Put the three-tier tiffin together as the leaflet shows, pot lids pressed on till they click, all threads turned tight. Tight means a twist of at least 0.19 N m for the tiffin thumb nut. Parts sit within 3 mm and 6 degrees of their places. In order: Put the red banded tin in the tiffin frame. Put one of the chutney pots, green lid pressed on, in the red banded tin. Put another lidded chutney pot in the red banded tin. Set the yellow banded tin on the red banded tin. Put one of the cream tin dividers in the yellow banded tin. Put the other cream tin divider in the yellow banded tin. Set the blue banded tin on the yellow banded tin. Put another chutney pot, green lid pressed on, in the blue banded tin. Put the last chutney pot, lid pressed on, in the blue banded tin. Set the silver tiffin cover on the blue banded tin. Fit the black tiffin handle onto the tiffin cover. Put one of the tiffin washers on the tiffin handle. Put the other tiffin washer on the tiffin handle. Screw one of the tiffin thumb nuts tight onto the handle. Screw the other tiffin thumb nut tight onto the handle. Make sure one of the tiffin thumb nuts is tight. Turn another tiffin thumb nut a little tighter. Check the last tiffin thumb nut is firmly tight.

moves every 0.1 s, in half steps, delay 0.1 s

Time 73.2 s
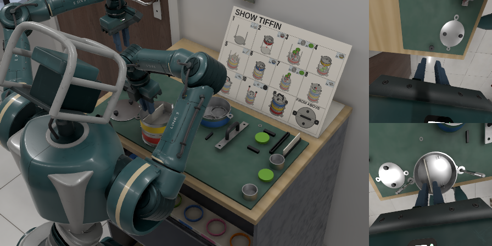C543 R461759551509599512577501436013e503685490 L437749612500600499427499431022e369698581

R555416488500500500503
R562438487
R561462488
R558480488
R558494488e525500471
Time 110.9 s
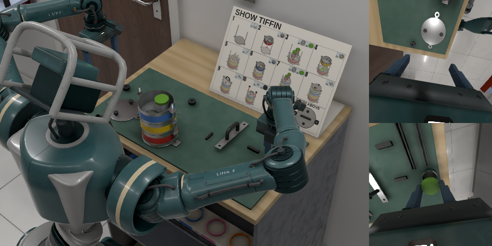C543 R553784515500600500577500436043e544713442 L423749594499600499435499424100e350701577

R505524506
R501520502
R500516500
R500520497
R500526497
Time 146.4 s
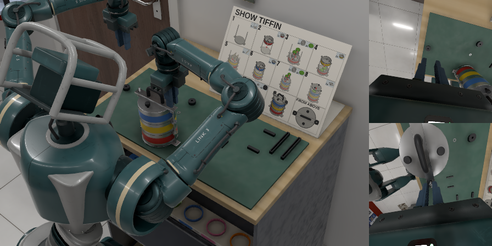C543 R478751541500600501564500577011e524698482 L438749614500600500577500436021e371697580

R501512502
R501514502
R498498501
hold
hold
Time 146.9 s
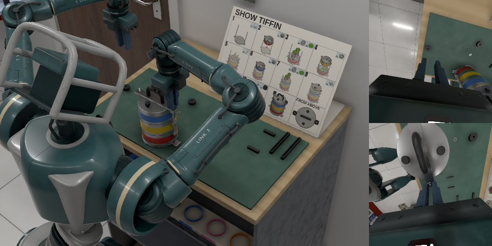C543 R479751541500600500564500577010e524699482 L438749614499600500577500436021e371697580

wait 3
R500502500
R500504500
R500506500
R500510500
R500514500
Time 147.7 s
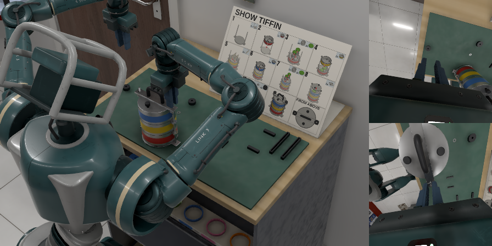C543 R478751541500600501564500577010e524699482 L438748614500600500577500436021e371697580

R500500500
hold
hold
hold
hold
hold
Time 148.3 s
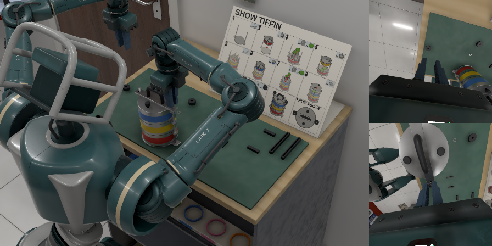C543 R478751541500600500564500577010e524699482 L438749614499600500577500436021e371697580

R500498500
hold
R500498500502500499500
R500502503
hold
hold
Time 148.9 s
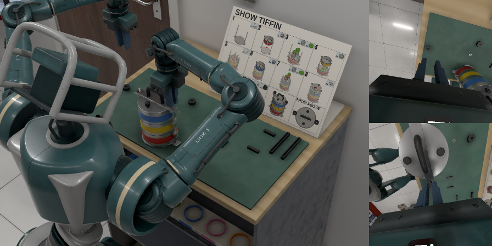C543 R478751542500600501564499577010e524699482 L438749614500600500577500436021e371697580

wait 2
R499502498
R499506498
R500508500
R500512500
R500500500
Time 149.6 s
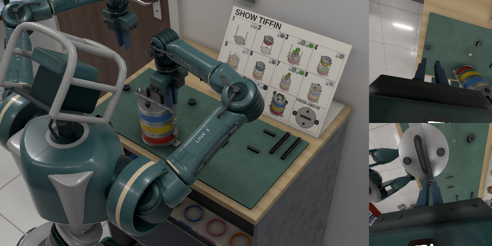C543 R478751542500600502564499577010e524699482 L438748614500600500577500436021e371696580

hold
hold
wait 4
R500498500
R503498497
R506500498497500500500
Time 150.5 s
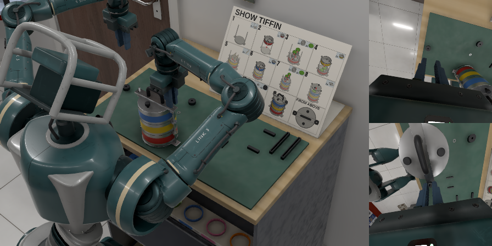C543 R478751542500600501564499577010e524699482 L438749614500600500577500436021e371697580

hold
hold
hold
hold
R500502500
R499506498501500502500
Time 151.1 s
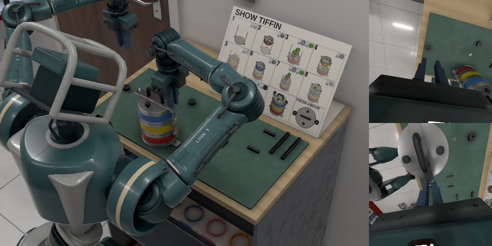C543 R479752541500600500564500577010e524699482 L438749614500600500577500436021e371697580

R499508498
R500508500
R500508500
R500508500
R500508500
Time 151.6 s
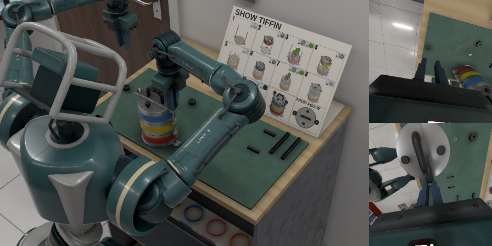C543 R479754541500600500564500577010e525700482 L438749614499600500577500436021e371697580

R500506500
hold
hold
R500500500500500500510
hold
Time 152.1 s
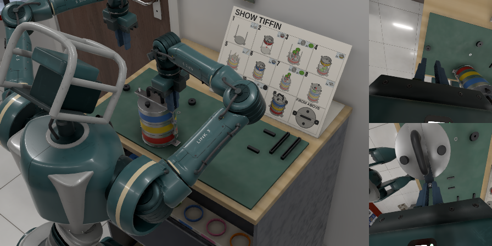C543 R479754541500600500564500577020e525700482 L438749614499600500577500436021e371697580

hold
hold
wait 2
R500486500 L509506492
R503470497 L520516483
R517458486 L537530469
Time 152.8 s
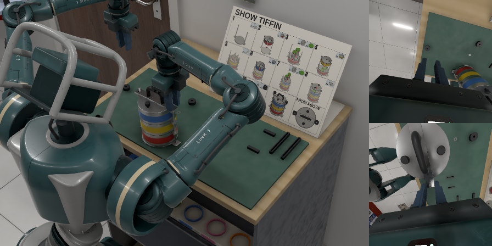C543 R479750541500600500564500577020e525699481 L441751612500600500577500436021e372697581

R534456472 L549542459
R555472454 L558550451
R569492442 L561552448
R575502437 L563552447
R575506437e538514418 L561552446e556502498
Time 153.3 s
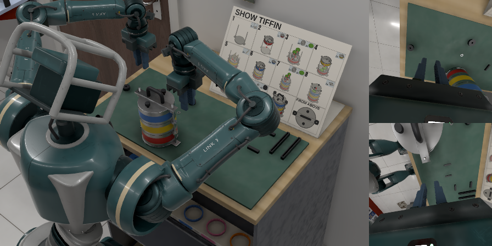C543 R496746527499600501564500577020e534700465 L458765598499600500577501436021e384699582

R575506437 L560550447
R575506437 L561550448
R575508437 L561552448
R573508438 L561550448
R564506443 L553544455
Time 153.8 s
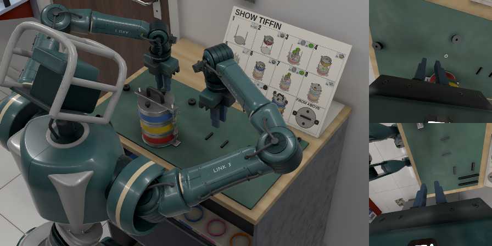C543 R515747512499600501564500577020e542707443 L473778585499600500577501436021e401702581

R554504452 L544536463
R538502468e500510460 L529526475
R523500481e498502476 L517516486
R511500491 L508506494
hold
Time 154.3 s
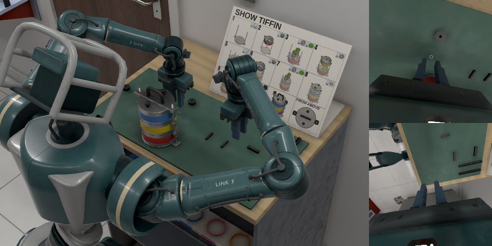C543 R524748504500600501564500577020e543710432 L480784579499600500577501436021e409705579

L500500500
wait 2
L500510500
L502522499
L502536499
L500540500
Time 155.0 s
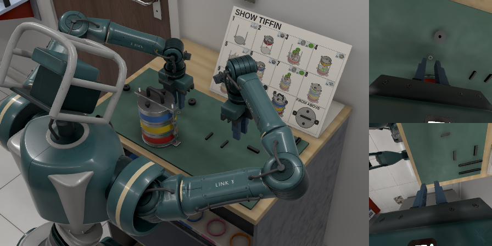C543 R524748504500600501564500577020e543710433 L480788579499600500577501436021e410707579

L500532500499500498500e506508500
L499522498e504502499
Le503502500
L500502500
hold
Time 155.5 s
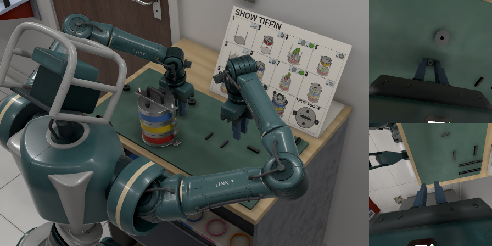C543 R524748504500600501564500577020e543710433 L480793579500600500577500436021e411708579

L500502500500500500479
hold
hold
hold
hold
hold
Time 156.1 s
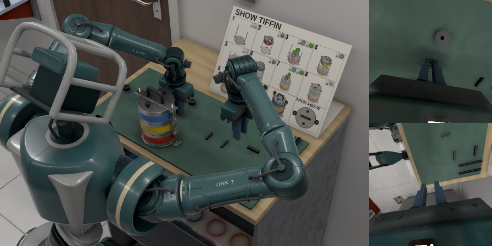C543 R524748504500600501564500577020e543710433 L480793579500600500577500436010e411708579

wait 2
L500486500
L500468500
L496440498
L488420495501498502500
L481408490500494500500
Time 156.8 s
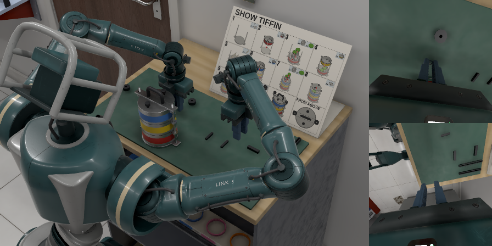C543 R524748504500600500564500577020e543710433 L479784578500600500577500436010e408703578

L474408485498492501500
L467408483498492501500
L465410480500490500500
L458416475500488500500
L450426472500486503500e449456483
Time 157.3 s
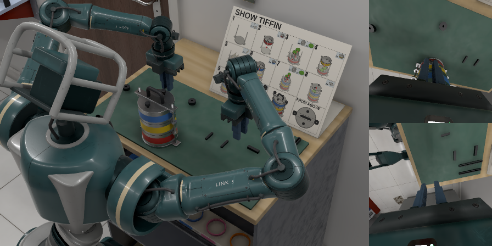C543 R524748504500600501564500577020e543710433 L472758574500600500582500443010e396690576

L442444468500484503500e445462484
L439464465498484501500e441474489
L446486470498486501500
L457504476500488500500
L469512482500490500500
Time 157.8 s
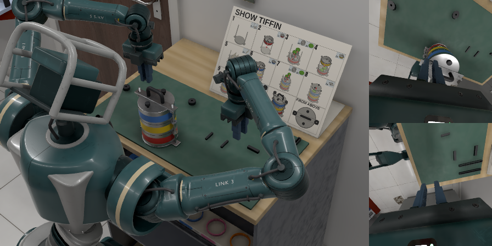C543 R524748504500600501564500577020e543710433 L456748564500600500589500455010e382684573

L478510487498494501500
L489506493
hold
hold
hold
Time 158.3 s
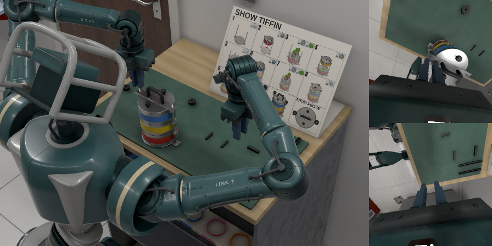C543 R524748504500600501564500577020e543710433 L453750563499600499591500458010e379684573

hold
L500502500
L500506500
L498508501
L498508501
L500510500
L500510500
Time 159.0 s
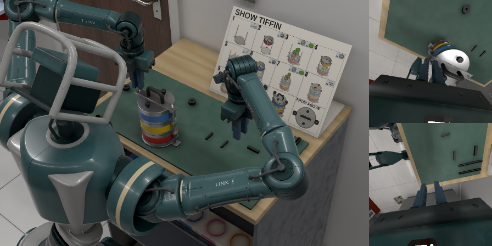C543 R524748504500600501564500577020e543710433 L453751563500600499591500458010e379685573

L500512500
L500512500
L500512500
L500510500
L500506500
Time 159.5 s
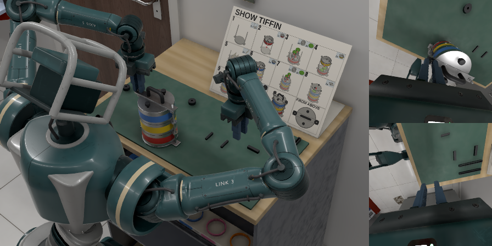C543 R524748504500600501564500577020e543710433 L453754563499600499591500458010e380686574

hold
L500502500
hold
hold
L498500501500498500510
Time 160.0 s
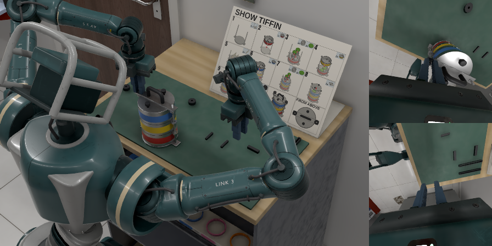C543 R524748504500600501564500577020e543710433 L453755563499600499591500458010e380686574

hold
hold
hold
hold
hold
L500484500
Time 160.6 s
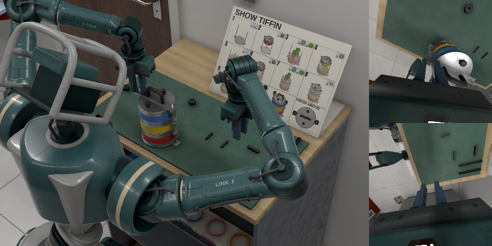C543 R524748504500600501564500577020e543710433 L453755563499600499591500458020e380686574

L500464500
L500444500
L503434503500498500500
L519458513500494500500e514482486
L538492523500488500517
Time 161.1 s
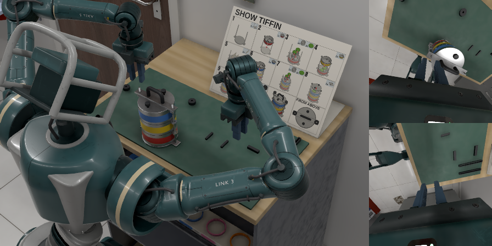C543 R524748504500600501564500577020e543710433 L454742564500600499592500460020e380682571

L554530533500484500500
L562558542500480500500
L563570544500480500500
L565574542502480499500
L563574541502480499500
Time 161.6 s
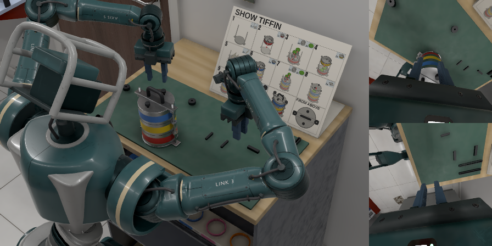C543 R524748504500600501564500577020e543710433 L472759576499600499598501479037e397688574

L563576541502480499500
L563576541502480499500
L560574541502482499500
L555568537502482499500
L548558532500484497500
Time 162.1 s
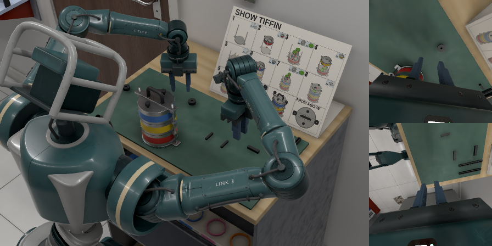C543 R524748504500600501564500577020e543710433 L486776586499600499600501495037e415702575

L535540523500490497500
L520526514502494499500
L508512506
L503504500
hold
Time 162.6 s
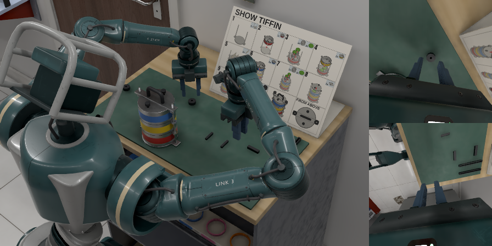C543 R524748504500600501564500577020e543710433 L492783589500600500600500501037e421708574

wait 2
L501510502
L501520502
L500534500e502526509
L500540500
L500534500
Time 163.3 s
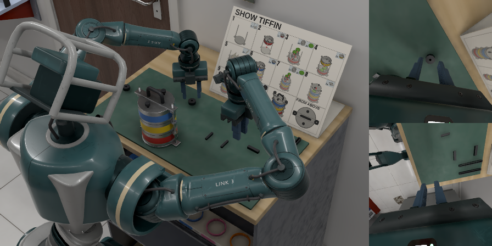C543 R524748504500600501564500577020e543710433 L492788589500600500600500501037e421712575

L500520500
L500510500
hold
hold
L500500500500500500477
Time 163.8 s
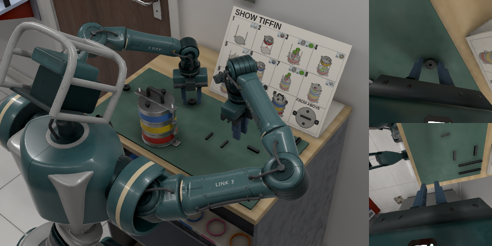C543 R524748504500600501564500577020e543710433 L492792589500600500600500501037e421714576

hold
hold
hold
hold
hold
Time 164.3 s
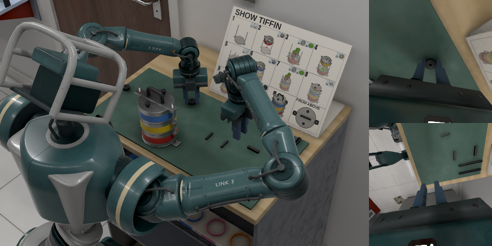C543 R524748504500600501564500577020e543710433 L492792589500600500600500501025e421714576

L500486500
L499468498
L496444485500494500500
L491424471500488500500
L487418456500484500500
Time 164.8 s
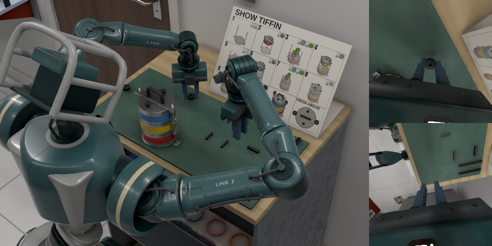C543 R524748504500600501564500577020e543710433 L491778585500600500600500507025e419707575

L483422446498480501500
L482424439498478501500
L482426439498478501500
L482428442498478501500
L483434443500480500500
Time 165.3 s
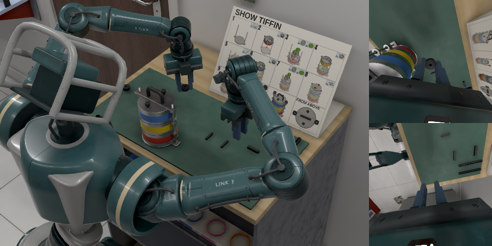C543 R524748504500600500564500577020e543710433 L486758569500600500596500527025e412692570

L484444450500482500500
L487454453498484501500
L485454445498480501500
L483450436500476500500e484456466
L481456437500478500500e484458466
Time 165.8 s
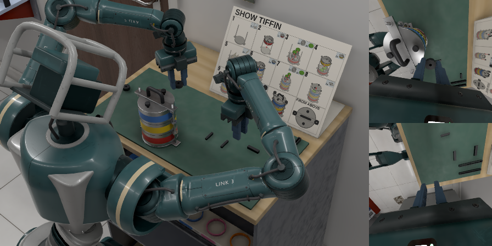C543 R524748504500600500564500577020e543710433 L482744554500600500589500545025e408681563

L482474445498480501500
L487506453498482501500
L491530461499486498500
L491532471499490498500
L493522482500494500500
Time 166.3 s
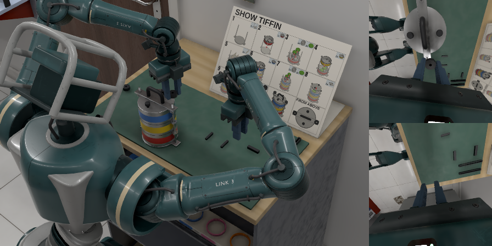C543 R524748504500600500564500577020e543710433 L479747543500600500582500557025e407676558

L496512493
L502504499498498501500
hold
L500500500500500500500
hold
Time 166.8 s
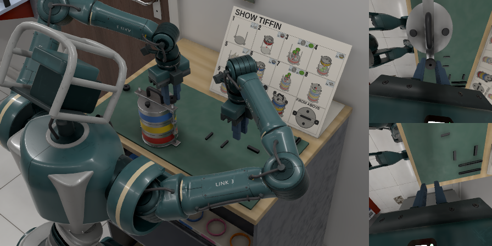C543 R524748504500600501564500577020e543710433 L479748542499600499581501558025e407676558

hold
hold
L500502500
L500506500
L500508500
L500510500
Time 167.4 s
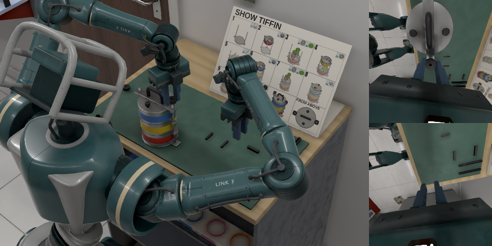C543 R524748504500600501564500577020e543710433 L479750542500600499581501558025e407676558

L500510500
L500508500
L500508500
L500508500
L500508500
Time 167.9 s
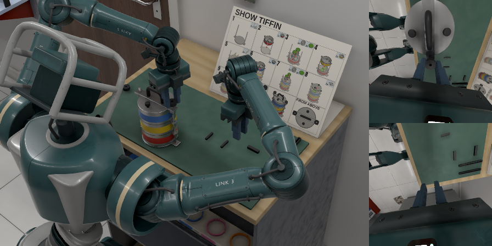C543 R524748504500600501564500577020e543710433 L478752542500600499581501558025e408677559

L500508500
L500506500
L502506499
hold
L500500500
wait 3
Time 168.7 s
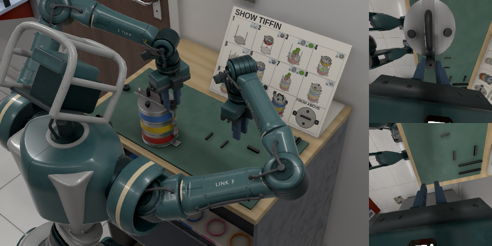C543 R524748504500600501564500577020e543710433 L478753542499600499581501558025e408677559

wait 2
L502502499500546500500
L503502500500590500500
L503502500500606500500
L502502499499608498500
L502502499499608498500
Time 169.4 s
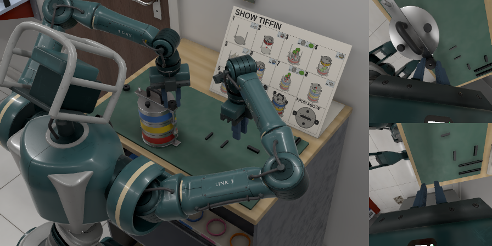C543 R524748504500600501564500577020e543710433 L478753542499600499599500488025e409684566

L502502499500608500500
L502502499500608500500e505528522
L502502499500608500500
L502502499500608500500
L502502499500608500500
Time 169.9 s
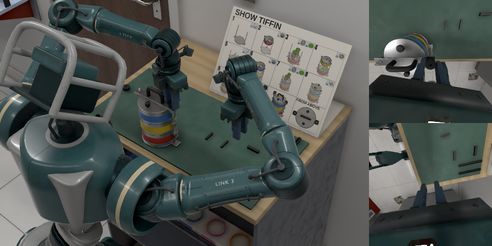C543 R524748504500600501564500577020e543710433 L479753542499600499541500409025e410692572

L502502499500608500500
L502502499500606500500e506524510
L502502499500606500500
L502502499500606500500
L502502499500608500500
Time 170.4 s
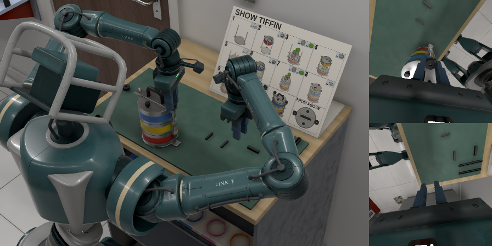C543 R524748504500600501564500577020e543710433 L478753542499600499436499423025e412699575

L500502500500608500500
L500502500500608500500e506522508
L500502500500608500500
L500502500500608500500
L500502500500608500500
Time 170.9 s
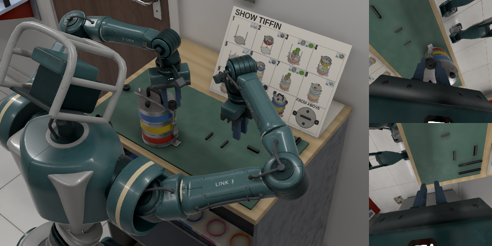C543 R524748504500600501564500577020e543710433 L478753542499600499400499504025e413706578

L500502500500606500500e505516503
L500502500500606500500
L500502500502608499500
L500502500502608499500
L501502502500608500500
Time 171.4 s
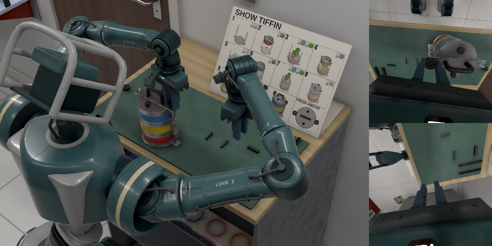C543 R524748504500600501564500577020e543710433 L478753542499600500460500592025e415712579

L501502502500600500500
L501502502500562500500
hold
hold
L500502500500500500500
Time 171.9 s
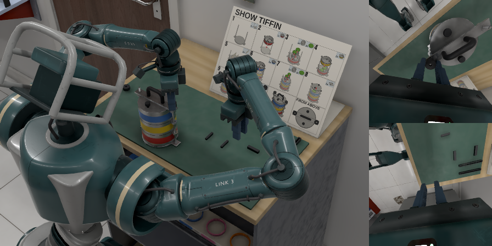C543 R524748504500600501564500577020e543710433 L478753542499600500497500600025e416714579

L500502500500498500510
L500502500500494500507
L500500500500482500500
L500500500500448500500e496486498
L500500500500412500500
L502498499500394500500
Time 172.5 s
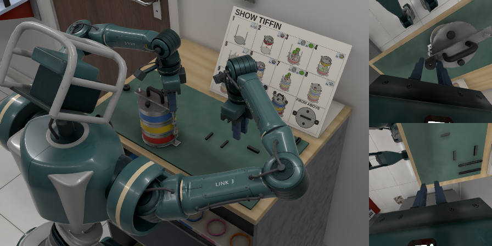C543 R524748504500600501564500577020e543710433 L478753542499600500469500595032e415712579

L500500500500392500500
L500500500500392500500e493476495
L500500500500392500500
L502498499500392500500
L500500500500392500500
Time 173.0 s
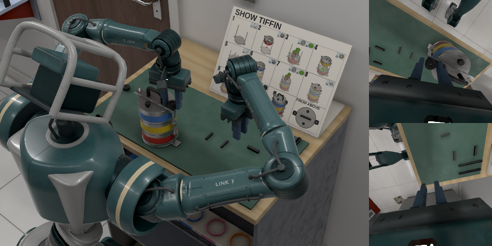C543 R524748504500600501564500577020e543710433 L479753542499600500401499513032e414706577

L500500500499392498500
L500500500500392500500e491474492
L500500500500392500500
L502500499500392500500
L500500500500392500500
